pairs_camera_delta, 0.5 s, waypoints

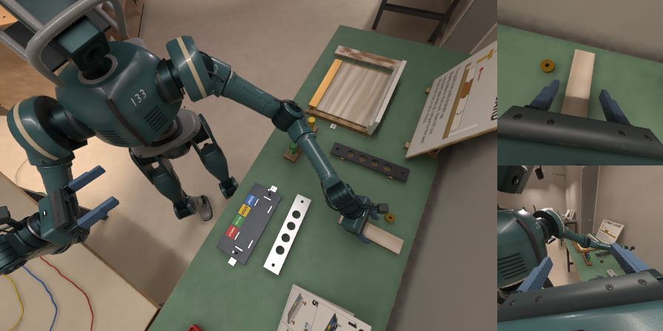R -311 45 485, 76 -61 25, 61 51 -60, 110. L 396 206 734, 66 59 47, -52 81 -29, 76. Base. Camera 1663, -13 -42 -90

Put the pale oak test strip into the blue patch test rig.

R: position x=+0 y=+0 z=+0 | L: position x=+11 y=+14 z=+24 rotation rx=-0.1 ry=+0.1 rz=+0.0 | base forward=+0 left=+0 turn_left=+0.0
